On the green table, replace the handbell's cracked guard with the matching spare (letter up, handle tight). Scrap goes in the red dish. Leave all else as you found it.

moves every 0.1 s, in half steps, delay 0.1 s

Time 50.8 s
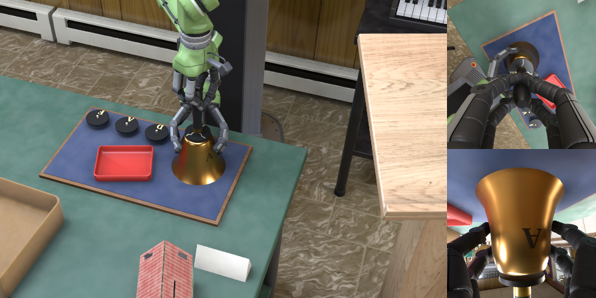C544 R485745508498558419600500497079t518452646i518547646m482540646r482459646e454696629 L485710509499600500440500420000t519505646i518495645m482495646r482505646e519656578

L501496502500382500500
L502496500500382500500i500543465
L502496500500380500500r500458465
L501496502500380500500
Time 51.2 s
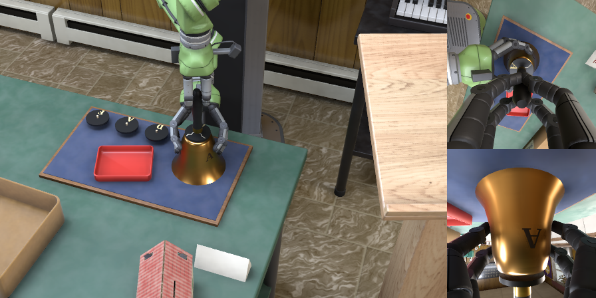C544 R485745508498558419600500497079t518452646i518547646m482540646r482459646e454696629 L485710509500600500520500402000t519504646i518495645m482495645r482504645e519658578

L501496502500380500500
L501496502500382500500
L501496502500382500500
L501496502500382500500
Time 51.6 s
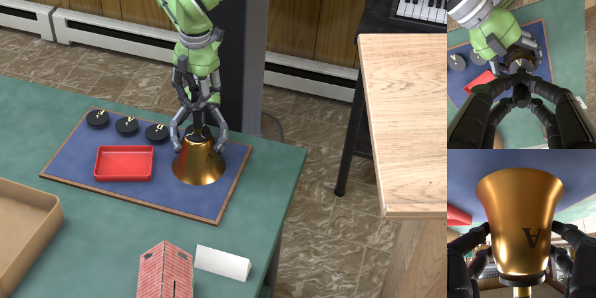C544 R485745508498558419600500497079t518452646i518547646m482540646r482459646e454696629 L485710508500600500587500450000t519504646i518495645m482496645r482505645e519659577

L501498502500382502500
L501498502500382502500
L503498505502382500500
L501496502502380500500
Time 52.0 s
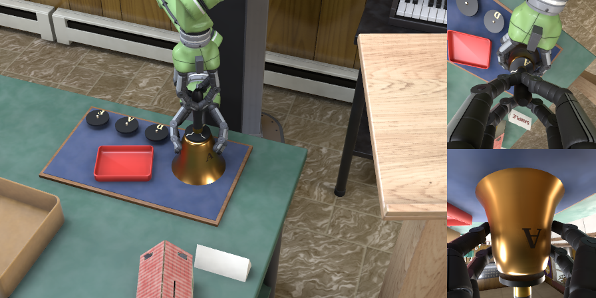C544 R485745508498558419600500497079t518452646i518547646m482540646r482459646e454696629 L485710508500600499595500532000t519504646i518495645m482496645r482505645e519660577

L501494502500380500500
L501490502500382500500
L501490502500382500500
L502490500500388500500
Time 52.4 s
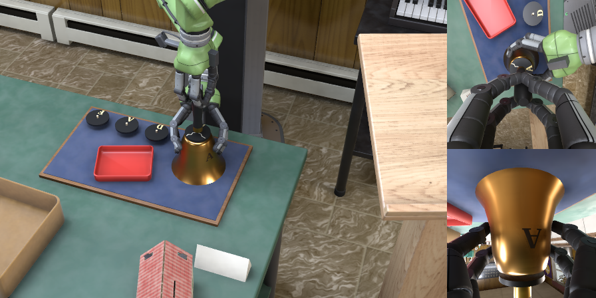C544 R485745508498558419600500497079t518452646i518547646m482540646r482459646e454696629 L485709509500600500539500592000t519504646i518495645m482496645r482505645e518661577

L501494502500428500500
L501496502500472500500
Lt499471480i500540468m500540468r500460468
Lt499476485i500534477m500534477r500466477
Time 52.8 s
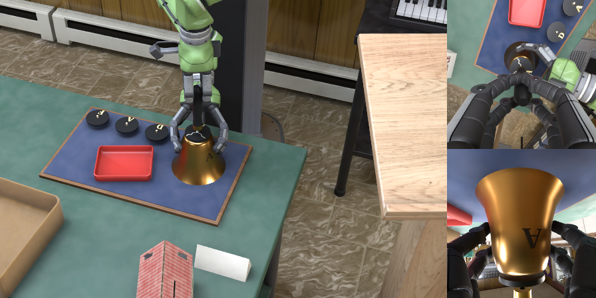C544 R485745508498558419600500497079t518452646i518547646m482540646r482459646e454696629 L485708508500600500487500599000t519504646i518495645m482496645r482505645e518660576

Rt500517499i500472497m500475496r500526494 L506498499t499477486i500533478m500533478r500468478
Rt500506500i500490500m500491499r500509499 L524494485
Rt500499500i500501500m500501500r500499500 L547492468
Rt500499500i500501500m500501500r500499500 L567492453
